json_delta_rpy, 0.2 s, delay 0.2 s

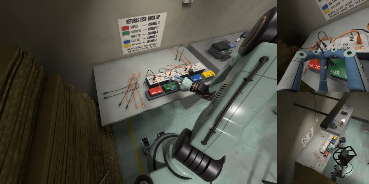R 372 -148 995, 79 55 -26, 6 -50 -86, 0, tips 0 -2 132, 11 6 132, -7 6 131. Base. Camera 39 189 1503, 51 -17 -85, -31 -95 0

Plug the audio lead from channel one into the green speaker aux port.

{"arm": {"position": {"x": 5.9, "y": 1.9, "z": -6.3}}}
